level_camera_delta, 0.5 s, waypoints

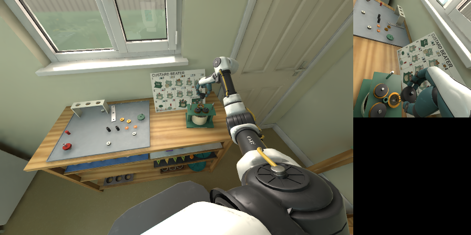R 170 469 624, 2 100 0, -88 2 48, 33, tips 15 22 124, 25 71 126, 6 70 125, -10 43 56, -22 42 51. Base. Head -25 48. Camera 1542, 0 75 67, 100 0 0

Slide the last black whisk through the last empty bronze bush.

R500549500501500500485t501515497i499493499m500493498r500500500l500500500 B500500500
